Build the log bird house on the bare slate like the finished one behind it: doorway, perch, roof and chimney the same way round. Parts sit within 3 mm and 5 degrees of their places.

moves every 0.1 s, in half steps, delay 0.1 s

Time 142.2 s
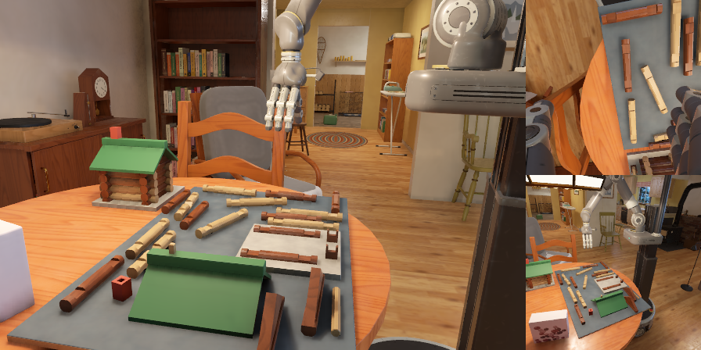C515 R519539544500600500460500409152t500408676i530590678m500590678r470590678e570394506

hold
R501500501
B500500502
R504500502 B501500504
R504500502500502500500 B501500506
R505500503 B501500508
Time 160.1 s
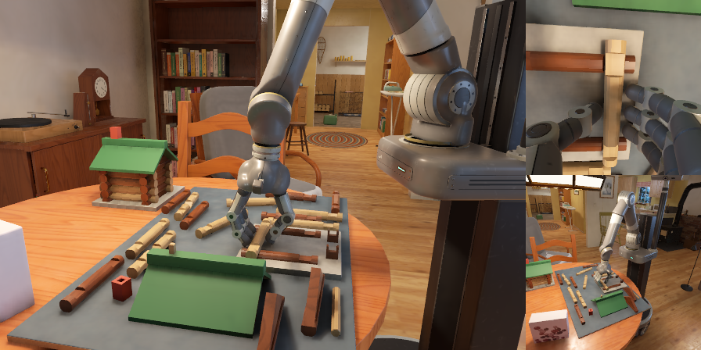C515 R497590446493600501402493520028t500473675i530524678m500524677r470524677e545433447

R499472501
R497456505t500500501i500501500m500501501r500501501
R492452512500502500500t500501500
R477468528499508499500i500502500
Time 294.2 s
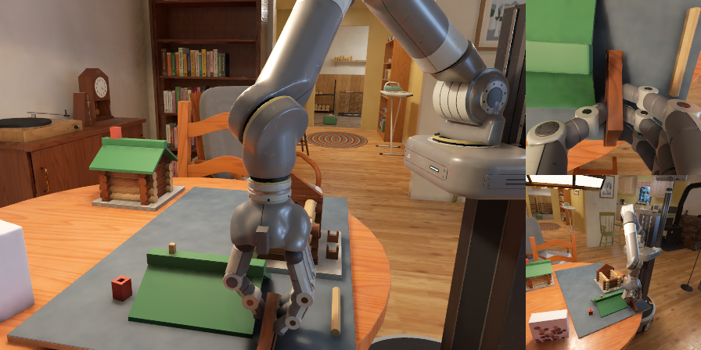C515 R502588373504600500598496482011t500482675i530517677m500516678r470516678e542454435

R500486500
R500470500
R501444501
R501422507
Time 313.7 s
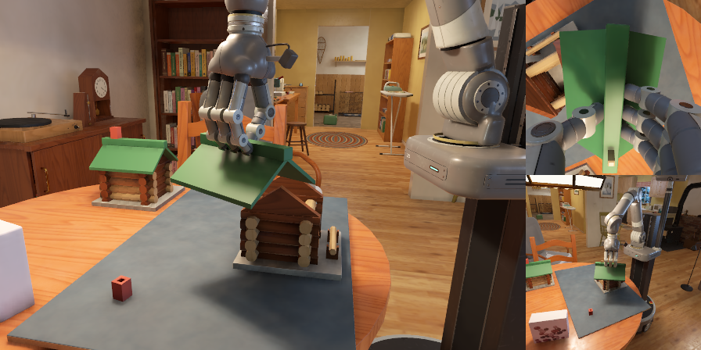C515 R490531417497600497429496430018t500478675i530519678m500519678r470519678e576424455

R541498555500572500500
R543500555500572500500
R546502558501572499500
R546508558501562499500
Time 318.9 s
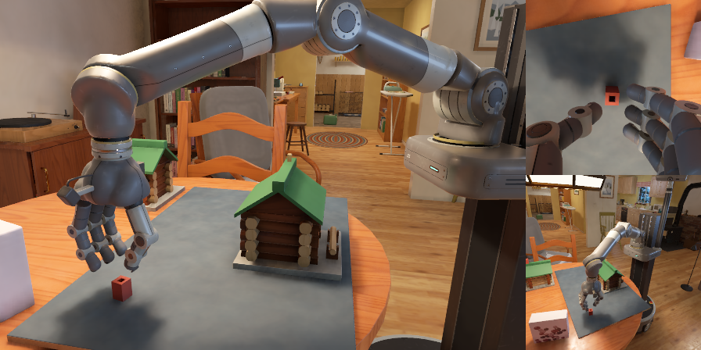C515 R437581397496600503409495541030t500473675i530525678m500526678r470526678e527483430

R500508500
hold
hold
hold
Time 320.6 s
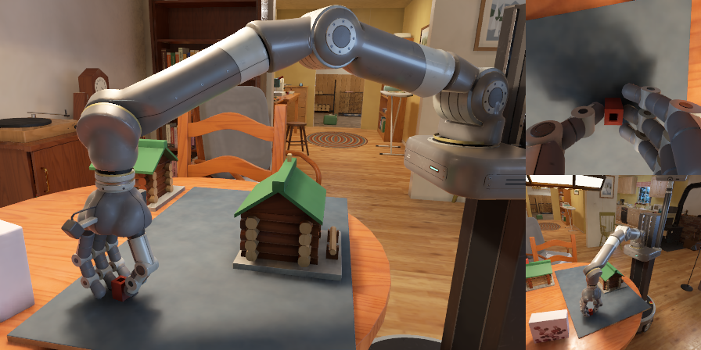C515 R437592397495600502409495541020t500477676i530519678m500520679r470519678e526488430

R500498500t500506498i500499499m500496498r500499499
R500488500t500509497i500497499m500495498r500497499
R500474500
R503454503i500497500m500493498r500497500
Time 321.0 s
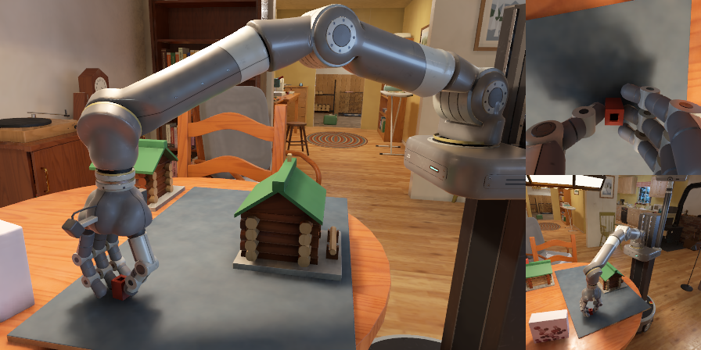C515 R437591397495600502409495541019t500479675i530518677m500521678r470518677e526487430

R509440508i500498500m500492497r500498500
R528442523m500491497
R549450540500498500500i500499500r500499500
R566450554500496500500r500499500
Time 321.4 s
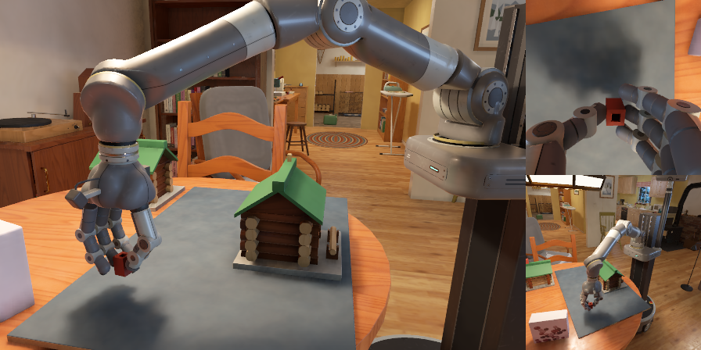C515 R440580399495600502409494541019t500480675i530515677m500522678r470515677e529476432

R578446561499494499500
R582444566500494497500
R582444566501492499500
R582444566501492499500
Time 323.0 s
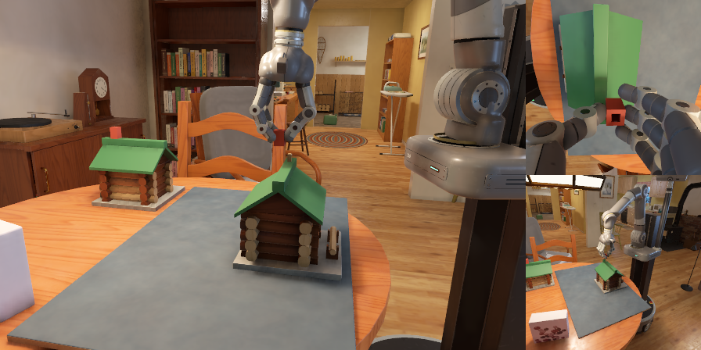C515 R508534454494600501402493521018t500480675i530514677m500521678r470514677e600417463

R515522514
R505524506
R501514501
R500506500t500506499i500499500m500490497
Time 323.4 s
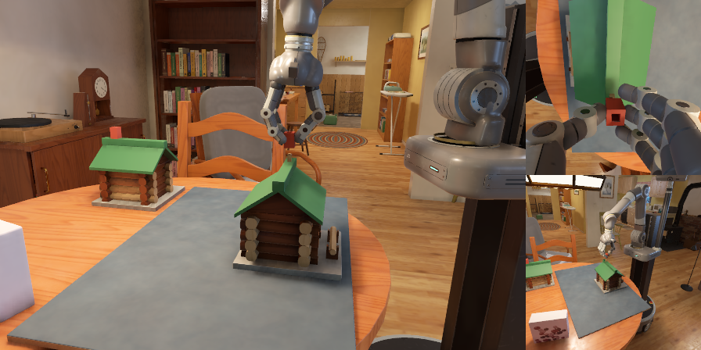C515 R514536458495600501402495520018t500480675i530515677m500521678r470514677e603417463

hold
hold
hold
R503508497503498503500t500507498i500499500m500489497r500499500
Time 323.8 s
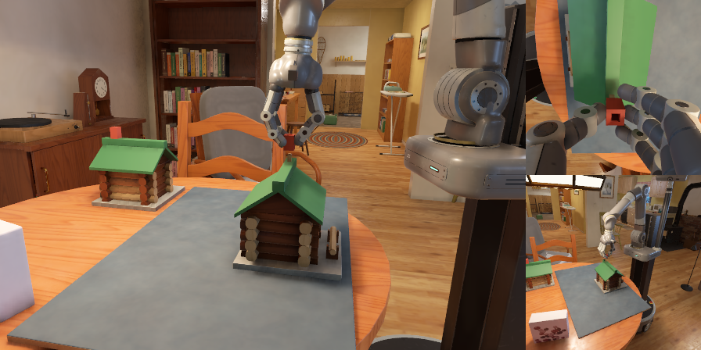C515 R514537458495600501402495520018t500480675i530514677m500521678r470514677e602417463

R506516495502498506500
R504522496502498506500
R500524500
R499522501
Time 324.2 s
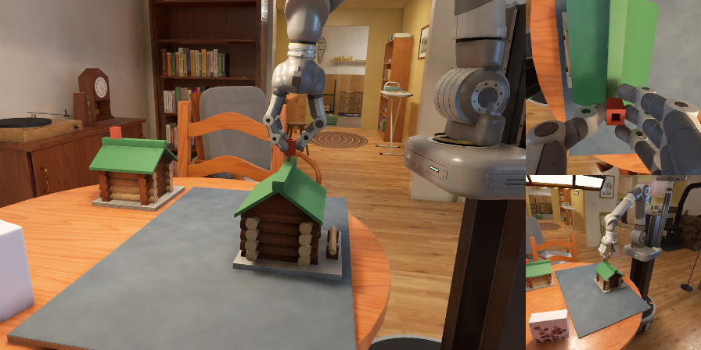C515 R514540458492600503402491518018t500480675i530513677m500522679r470514677e603417463

R500514500t500505499m500491498r500499500
R501508501t500502499m500497499
Rt500499500i500501500m500501500r500501500
Rt500498500i500503500m500502500r500503500
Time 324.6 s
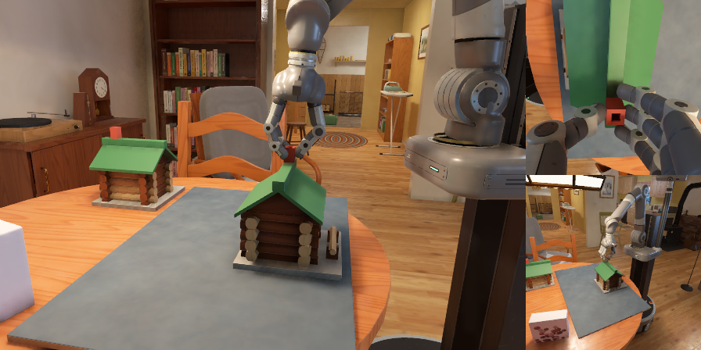C515 R514544458491600503402491518019t500480676i530513677m500522679r470513677e600417463

Rt500496500i500504500m500503500r500505500
Rt500495500i500505500m500504500r500506500
Rt500494500i500509501m500504499r500509501
Ri500508501m500501499
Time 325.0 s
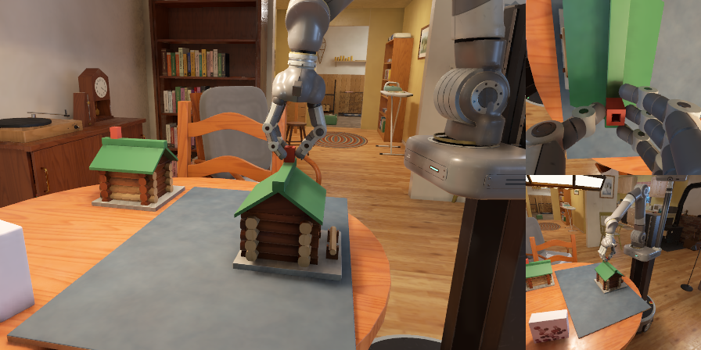C515 R514544458491600503402491518025t500477676i530516677m500525679r470517677e600417463

Ri500507501r500506501
R500498500
R500488500m500499500
R500472500t500496500i500505500m500503500r500505500
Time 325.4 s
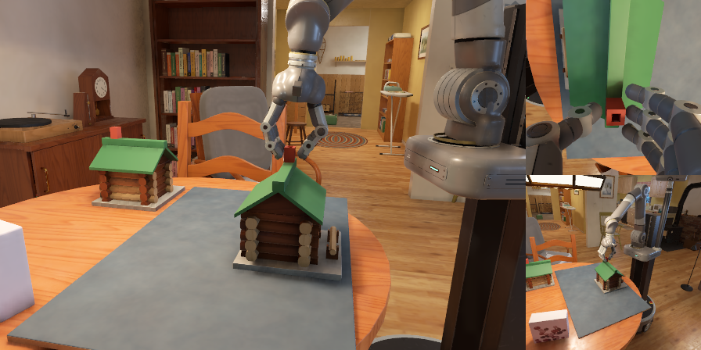C515 R514544458491600503402491518031t500473676i530524678m500526678r470524678e600417463

R503456503t500487500i500513500m500512500r500513500
R506448510t500479500i500521500m500520500r500521500
R518462532t500474500i500526500m500525500r500526500
R529480554t500471500i500528500m500528500r500528500
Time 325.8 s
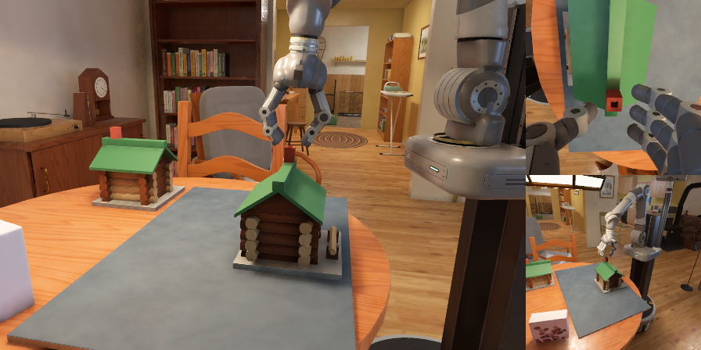C515 R515535459491600503402491518049t500463676i530535678m500536678r470535678e607417463

R537490569t500473500i500528500m500529500r500528500
R539494575t500472500i500529500m500524499r500524500
R534496563t500470499i500523500m500526499r500526500
R524498545t500477500i500518500m500521499r500522500
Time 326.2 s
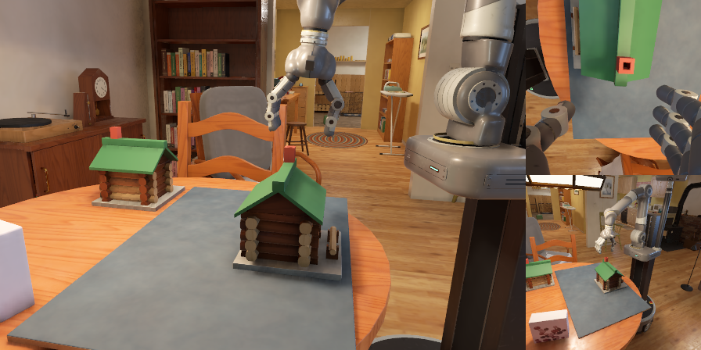C515 R523532473491600502402491518113t500432677i530569679m500569679r470568678e616417464

R515500529m500515500
R507498517i500508500m500507500
Rt500496499m500502500
hold
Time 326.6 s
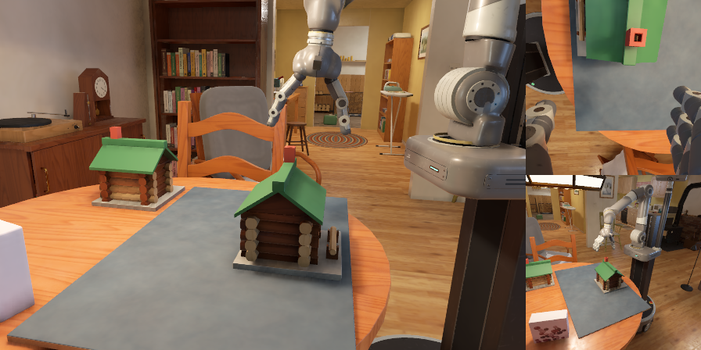C515 R526531480491600502402491518152t500411677i530587678m500590678r470590678e619417465

hold
hold
hold
hold
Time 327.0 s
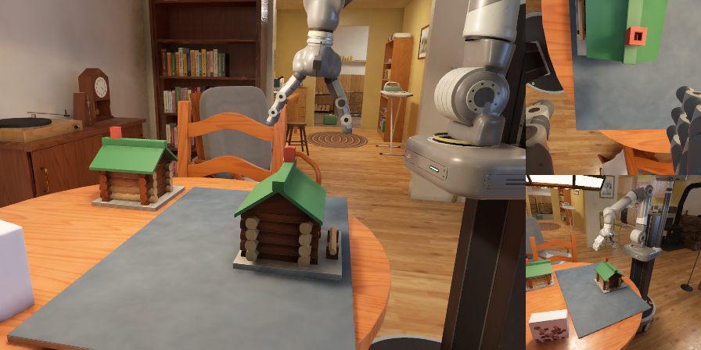C515 R527531481491600503402491518152t500407675i530591678m500591678r470590678e619417465

hold
hold
hold
hold
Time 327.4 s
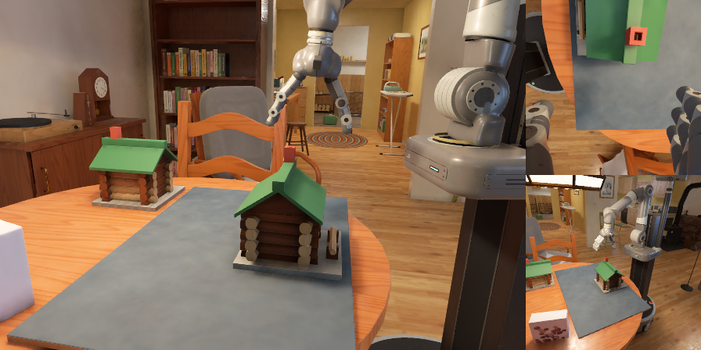C515 R527531481491600503402491518152t500407675i530591678m500591678r470590678e619417465

hold
hold
hold
hold
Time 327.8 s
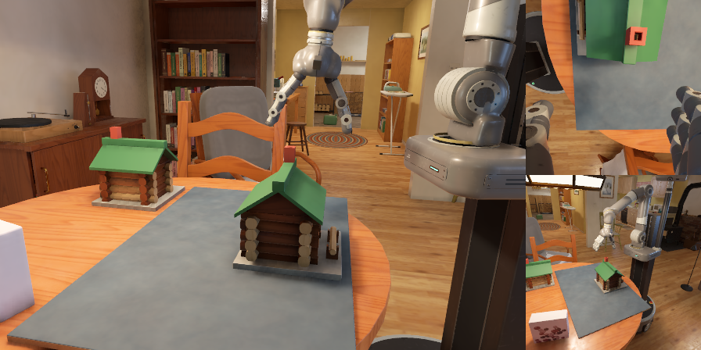C515 R527531481491600503402491518152t500407675i530591678m500591678r470590678e619417465

done
